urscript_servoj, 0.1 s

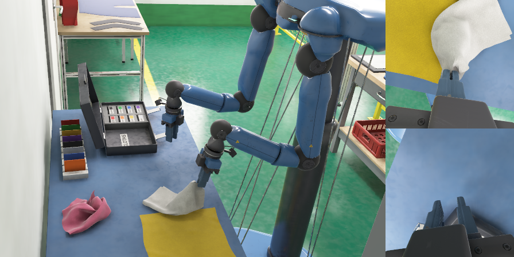R joints -5 1 110 0 -111 -130, 430 -184 102, 0 0 -100, 71 71 0, 26. L joints -14 -13 125 -4 -99 17, 384 157 112, 23 2 -97, 7 -100 0, 2. Torso joints 745. Base. Camera 792 1426 1102, -23 -83 -50, -97 23 8
servoj([-0.0899, 0.0098, 1.9263, -0.0004, -1.9336, -2.2651]) # right
rq_move(185) # right
servoj([-0.2436, -0.2336, 2.1791, -0.0729, -1.7275, 0.2970]) # left
rq_move(249) # left
set_torso([0.745])
set_base([0.000, 0.000, 0.0000])

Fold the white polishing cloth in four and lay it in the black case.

servoj([-0.2968, -0.3163, 2.2109, -0.1105, -1.6633, 0.4341]) # left
rq_move(244) # left
set_base([0.000, 0.000, -0.0001])
